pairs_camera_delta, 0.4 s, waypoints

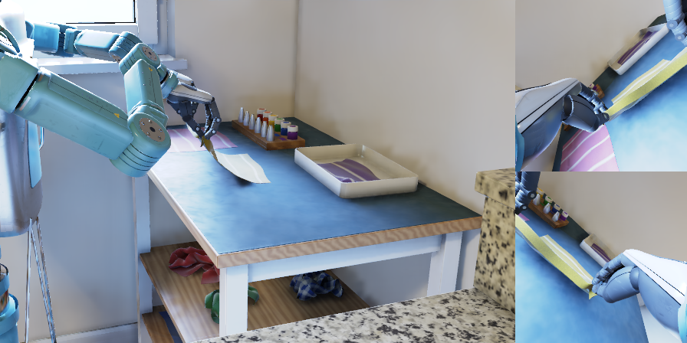R -125 -88 1517, 19 91 36, 93 -28 23, 0, tips 17 44 122, 23 55 125, 4 53 124. L -187 -147 1698, 17 91 37, -93 27 -24, 0, tips 16 -45 121, 20 -58 125, 4 -56 123. Base. Camera 508, 2 -95 -31

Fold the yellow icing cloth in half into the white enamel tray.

R: position x=+21 y=-54 z=-15 rotation rx=+1.8 ry=+1.8 rz=-5.3 thumb thumb_x=+2 thumb_y=+18 thumb_z=-9 index index_x=-3 index_y=-14 index_z=-6 middle middle_x=+0 middle_y=-5 middle_z=-2 | L: position x=+19 y=-54 z=-17 rotation rx=+1.8 ry=+1.9 rz=-5.3 thumb thumb_x=+2 thumb_y=-17 thumb_z=-8 index index_x=+0 index_y=+15 index_z=-6 middle middle_x=-1 middle_y=+3 middle_z=-1 | base forward=+0 left=+0 turn_left=+0.0
